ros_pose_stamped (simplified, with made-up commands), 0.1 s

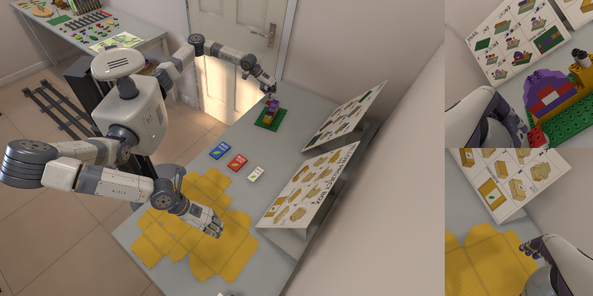R 463 -376 131, 0 0 -100, 100 0 0, 96, tips 15 -12 123, 21 106 124, 4 106 125, -13 107 122, -28 104 102. L 607 431 73, 24 -7 -97, -94 25 -24, 0, tips 21 -44 80, 18 -46 124, 6 -43 74, -10 -40 66, -22 -39 60. Base. Camera 614 -660 930, -16 61 -78, 97 24 -2
right_pose: {position: {x: 0.4628, y: -0.3763, z: 0.1307}, orientation: {x: -0.707, y: -0.708, z: 0.000, w: 0.001}}
right_gripper: {position: 0.0960}
right_thumb: {thumb_x: 0.0150, thumb_y: -0.0120, thumb_z: 0.1231}
right_index: {index_x: 0.0211, index_y: 0.1056, index_z: 0.1242}
right_middle: {middle_x: 0.0040, middle_y: 0.1063, middle_z: 0.1253}
right_ring: {ring_x: -0.0125, ring_y: 0.1067, ring_z: 0.1216}
right_little: {little_x: -0.0281, little_y: 0.1044, little_z: 0.1022}
left_pose: {position: {x: 0.6069, y: 0.4307, z: 0.0733}, orientation: {x: -0.605, y: 0.787, z: -0.098, w: 0.074}}
left_gripper: {position: 0.0000}
left_thumb: {thumb_x: 0.0209, thumb_y: -0.0442, thumb_z: 0.0803}
left_index: {index_x: 0.0176, index_y: -0.0461, index_z: 0.1239}
left_middle: {middle_x: 0.0060, middle_y: -0.0432, middle_z: 0.0743}
left_ring: {ring_x: -0.0096, ring_y: -0.0401, ring_z: 0.0661}
left_little: {little_x: -0.0219, little_y: -0.0390, little_z: 0.0596}
base: {forward: 0.0000, left: 0.0000, turn_left: 0.000}

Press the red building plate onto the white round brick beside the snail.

right_pose: {position: {x: 0.4628, y: -0.3768, z: 0.1303}, orientation: {x: -0.707, y: -0.708, z: 0.000, w: 0.001}}
left_pose: {position: {x: 0.6068, y: 0.4305, z: 0.0734}, orientation: {x: -0.605, y: 0.787, z: -0.099, w: 0.074}}
left_thumb: {thumb_x: 0.0212, thumb_y: -0.0443, thumb_z: 0.0809}
left_index: {index_x: 0.0173, index_y: -0.0481, index_z: 0.1241}
left_middle: {middle_x: 0.0060, middle_y: -0.0432, middle_z: 0.0742}
left_ring: {ring_x: -0.0097, ring_y: -0.0400, ring_z: 0.0667}
left_little: {little_x: -0.0223, little_y: -0.0391, little_z: 0.0601}
